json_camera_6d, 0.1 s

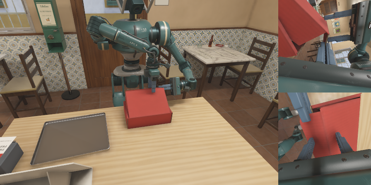R 73 -27 891, 1 89 45, 21 44 -87, 58. L 129 -29 936, -98 12 -19, -10 -99 -9, 2. Base. Camera 1474, 1 -84 -54
{"right": {"position": [0.073, -0.027, 0.891], "rotation": [0.977, -0.105, 0.184, 0.211, 0.442, -0.872], "gripper": 0.058}, "left": {"position": [0.129, -0.029, 0.936], "rotation": [0.194, 0.073, -0.978, -0.099, -0.991, -0.094], "gripper": 0.002}, "base": [0.000, 0.000, 0.000]}

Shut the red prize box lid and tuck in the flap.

{"right": {"position": [0.074, -0.027, 0.891], "rotation": [0.978, -0.106, 0.182, 0.211, 0.441, -0.873], "gripper": 0.058}, "left": {"position": [0.130, -0.030, 0.937], "rotation": [0.192, 0.083, -0.978, -0.096, -0.990, -0.103], "gripper": 0.000}, "base": [0.000, 0.000, 0.000]}
